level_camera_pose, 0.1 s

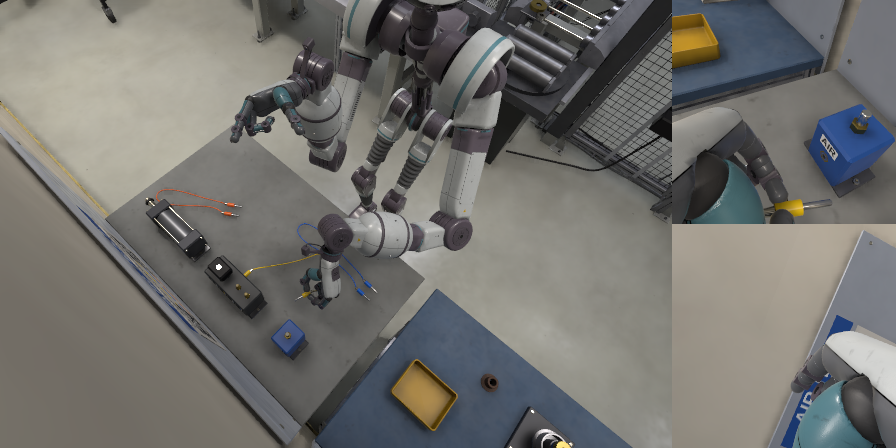R -121 665 545, 9 -10 -99, -99 11 -10, 85, tips 21 -14 152, 22 129 153, 8 55 93. L -34 1173 325, -57 82 -9, -55 -30 78, 0, tips 25 -42 133, 27 -69 135, 9 -55 78. Base. Camera 2110, 4 90 44, 100 -5 0
R470666386509490401401511490085t500500500i500500500m500500500 L492793331443582491445470578000t500500500i500500500m500500500 B500500500

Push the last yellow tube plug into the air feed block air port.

L497795329442581487435464567000t501491496i501508496
